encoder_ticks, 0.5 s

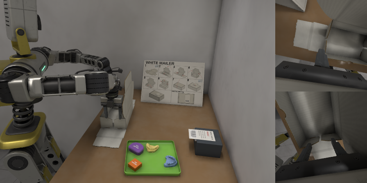R joints 94 15 -110 95 92 -70 11, 414 -17 82, 0 1 -100, 93 -37 0, 65. L joints 66 58 -73 113 68 -77 32, 451 223 107, 26 -10 -96, -38 -93 0, 0. Torso joints 469. Base. Camera 336 -946 641, 21 89 -41, 97 -23 -1
3115,2219,796,3128,3097,1249,2171,65,2793,2709,1217,3338,2824,1166,2413,0,469,0,0,2048

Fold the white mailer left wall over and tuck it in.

3107,2215,787,3128,3090,1255,2175,66,2832,2564,1200,2844,2915,1108,2009,0,468,0,0,2048
